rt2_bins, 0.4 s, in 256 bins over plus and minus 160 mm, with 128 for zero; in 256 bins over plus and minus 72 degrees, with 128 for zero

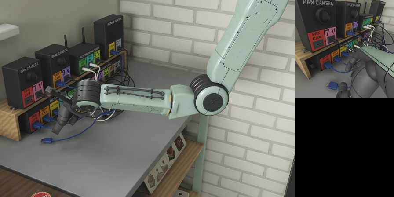R 666 209 65, 48 21 -85, 41 -91 1, 19, tips 21 29 128, 23 83 131, 7 52 90, -13 48 80. Base. Camera -47 1004 707, 39 -80 -46, -90 -45 2

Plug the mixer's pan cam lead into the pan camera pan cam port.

0 127 127 114 129 127 133 215 128 128 128 128 127 128 128 128 128 128 128 128 128 128 128
